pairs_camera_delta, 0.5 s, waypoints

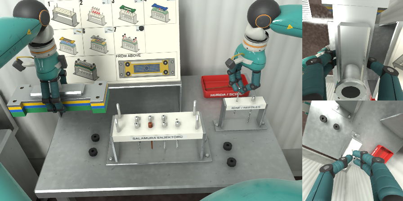R 265 -39 808, 1 69 72, -55 -60 58, 0, tips 0 -9 145, 12 8 147, -12 9 147. L -243 -5 741, 5 75 66, -1 -67 75, 51, tips 0 33 145, 12 -35 147, -12 -35 146. Base. Camera 692, -5 -75 -66

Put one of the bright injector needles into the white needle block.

R: position x=-28 y=-74 z=-72 rotation rx=+0.4 ry=+5.4 rz=+5.0 grip=-1 thumb thumb_x=+0 thumb_y=+3 thumb_z=-1 index index_x=+0 index_y=-1 index_z=+0 middle middle_x=+0 middle_y=-4 middle_z=-1 | L: position x=+0 y=-4 z=-5 rotation rx=+0.3 ry=+0.3 rz=+0.3 grip=-15 thumb thumb_x=+0 thumb_y=-42 thumb_z=-20 index index_x=+0 index_y=+36 index_z=-12 middle middle_x=+0 middle_y=+36 middle_z=-12 | base forward=+0 left=+0 turn_left=+0.0
